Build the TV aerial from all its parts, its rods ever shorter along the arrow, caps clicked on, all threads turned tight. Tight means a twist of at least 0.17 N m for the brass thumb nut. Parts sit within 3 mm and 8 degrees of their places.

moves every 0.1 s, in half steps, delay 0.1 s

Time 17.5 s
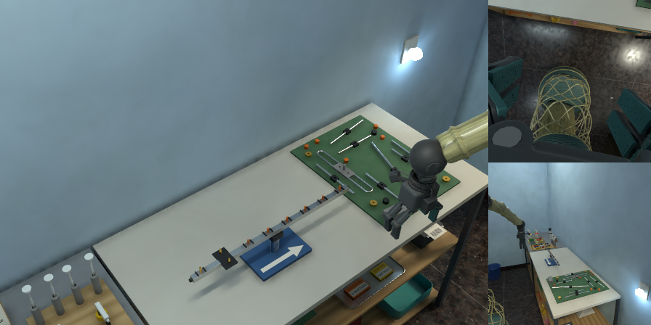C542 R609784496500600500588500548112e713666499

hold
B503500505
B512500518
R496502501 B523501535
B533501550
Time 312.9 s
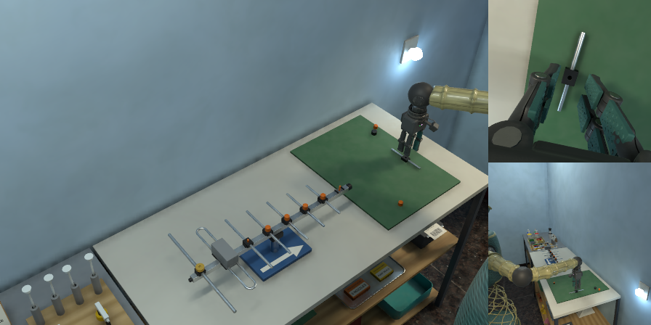C542 R649845646500600500421500439035e754770588

hold
hold
hold
R500516500
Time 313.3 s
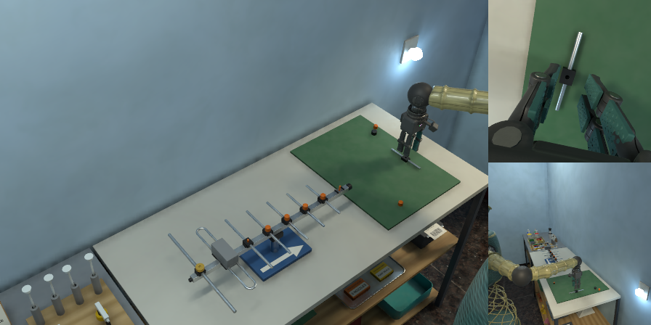C542 R649845646500600500421500439035e754770588

R498528499
R499532498
R499532498500498500500
R499528498
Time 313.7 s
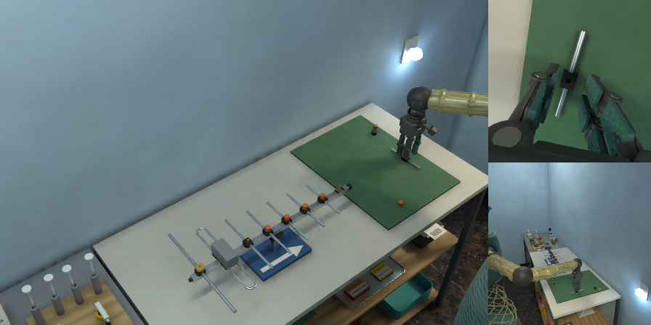C542 R649851646500600500421500439035e753770588

R500522500
R500512500
hold
hold
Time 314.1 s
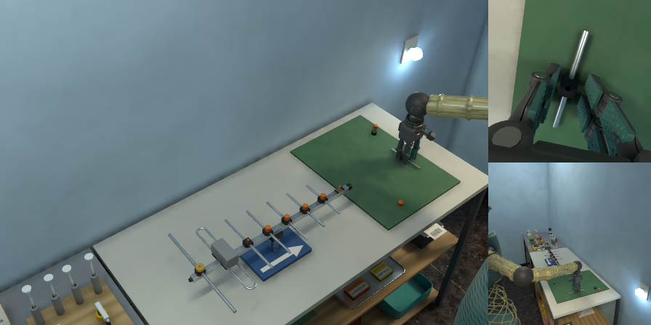C542 R649855646500600500421500438035e752771589

R501498498500500500465
hold
hold
hold
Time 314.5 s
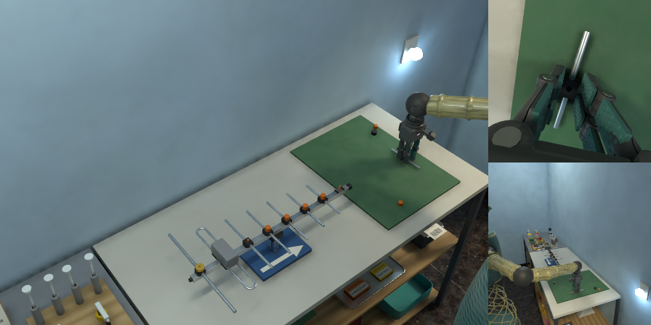C542 R649855646500600500421499438021e752771589

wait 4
R500500500
hold
hold
hold
R499480498
R495460494
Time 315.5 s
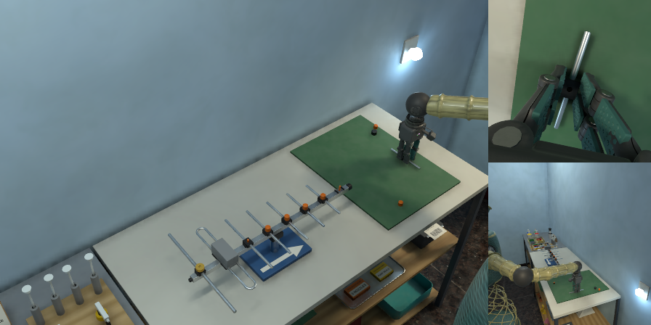C542 R649855646500600499421499438021e753771588

R480448477
R462448458e495496503
R446452443
R436456433
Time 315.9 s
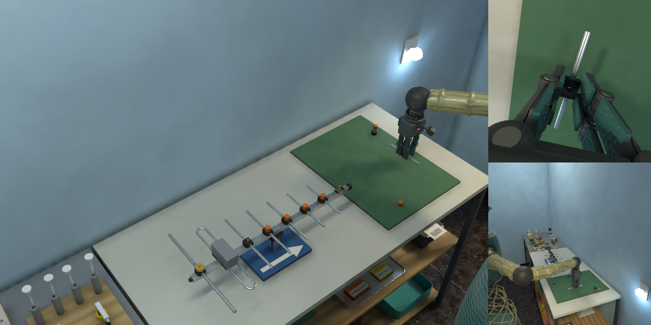C542 R644844640500600500421500438021e751769589

R433456430
R433458430500500500500
R435458429
R435458431
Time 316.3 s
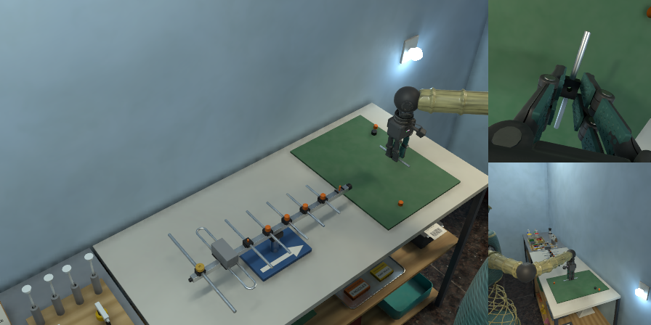C542 R629835625500600500421500438021e744764592

R438460434e457480512
R436460433e452482513
R435460431e450478513
R433458428e442472512
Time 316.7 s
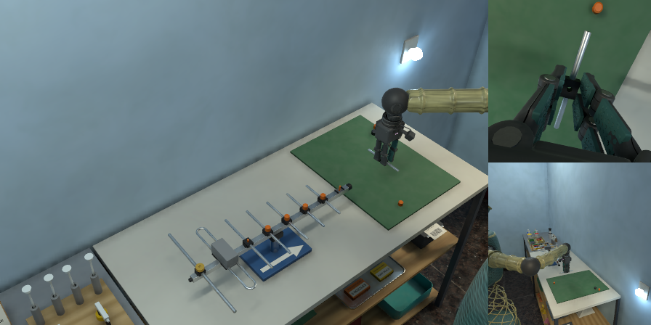C542 R615826610500600500421500438021e733759595

R433460428500502500500e438472511
R433462430e439468509
R433466430e435470508
R431468428e429472506
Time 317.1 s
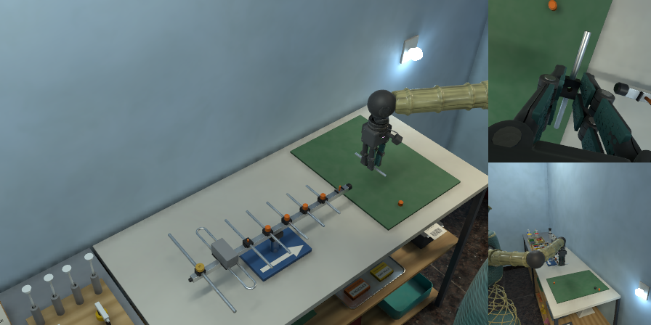C542 R601818594500600500421500439021e719752597

R431472428e428472504
R437478432e429476502
R451486446
R465494463
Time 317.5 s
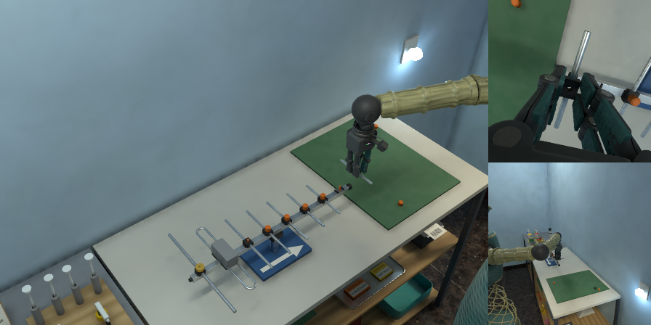C542 R587812579500600500421501439021e705747597

R483498480
hold
hold
hold
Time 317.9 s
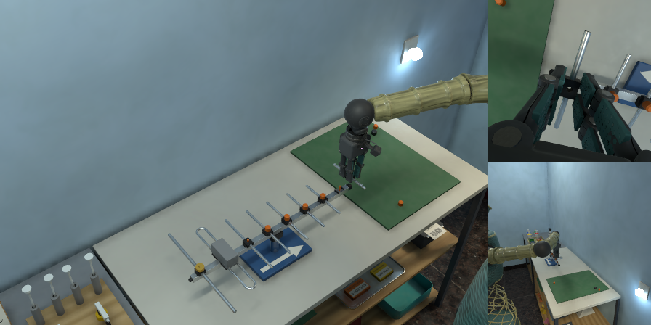C542 R583812575500600500421500439021e702746597

hold
hold
R487514502
R474530505
R470540504500498500500
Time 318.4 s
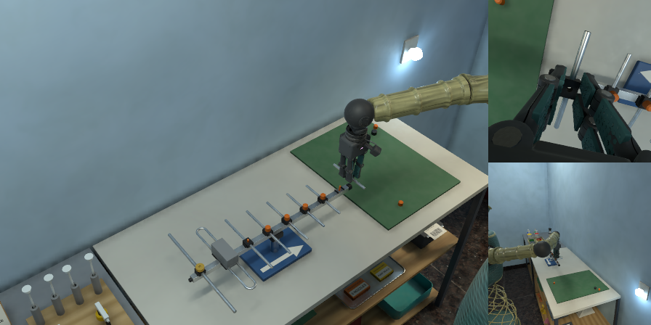C542 R582814576500600500421500439021e699746597

R476538503e480518505
R489530503501500502500
R496520501
R499518498
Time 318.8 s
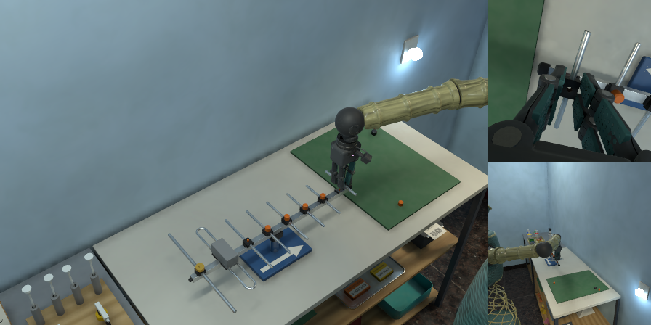C542 R577822577499600500421500439021e696749598

R499520498
R501522498
R500524500
R500516500
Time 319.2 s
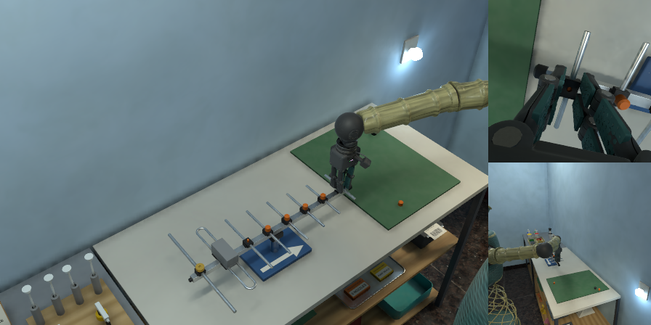C542 R577826577499600500421499439021e695751598

hold
hold
R499498498500500500514
hold
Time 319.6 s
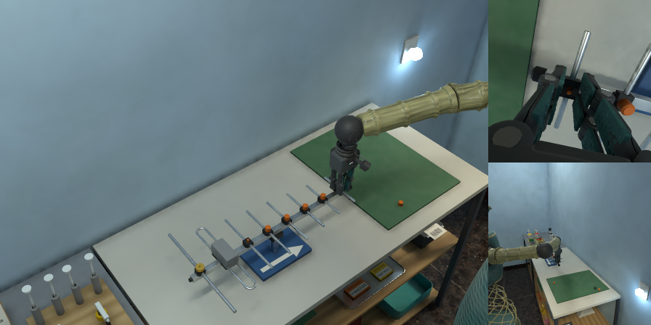C542 R577828577499600500421499439021e695751598

hold
R500500500
R500488500
R500470500e504496499
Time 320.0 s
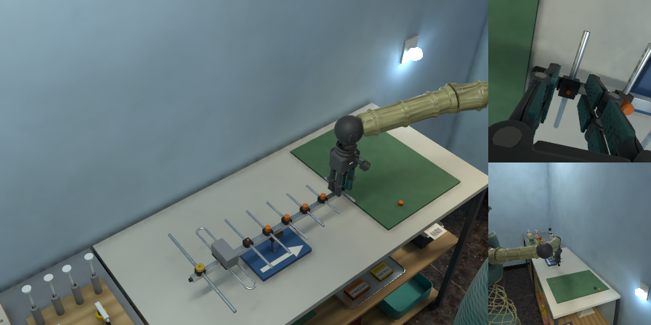C542 R577828577499600500421499439035e695750598

R508452500e515490498
R526446503e532486497
R550464508
R573504513
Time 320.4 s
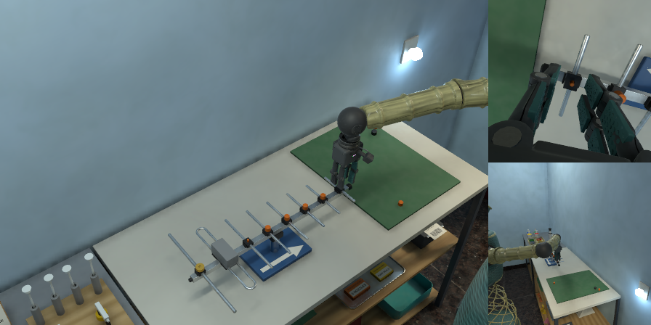C542 R581818577499600500421499439035e703748598

R587534515
R591546516e591536495
R587546515e588540492
R585548515e582538489
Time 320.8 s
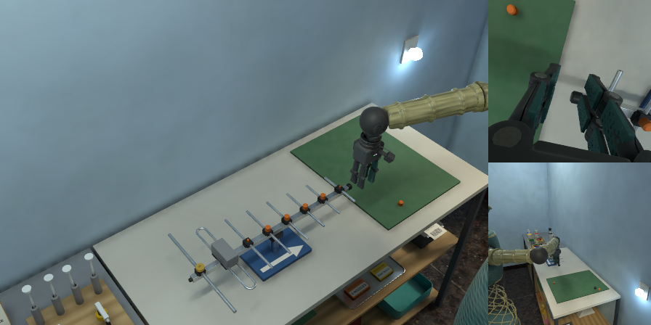C542 R600825581499600500421499439035e722755597

R585550515e584536485
R585552516501500498500e585534481
R585550516e580538477
R583548514
